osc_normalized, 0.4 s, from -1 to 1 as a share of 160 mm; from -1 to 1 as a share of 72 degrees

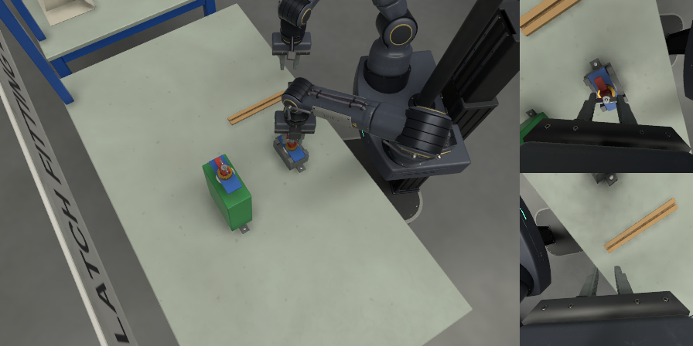R 421 -104 136, 0 0 -100, 100 -9 0, 29. L 442 136 95, -1 0 -100, -99 13 1, 37. Base. Camera 611 711 1158, -5 -41 -91, -99 11 1

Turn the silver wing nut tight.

[0.000, 0.000, 0.000, 0.000, 0.000, 0.000, 0.47, -0.004, 0.003, 0.004, 0.003, 0.002, -0.006, 0.12, 0.000, 0.000, 0.000]
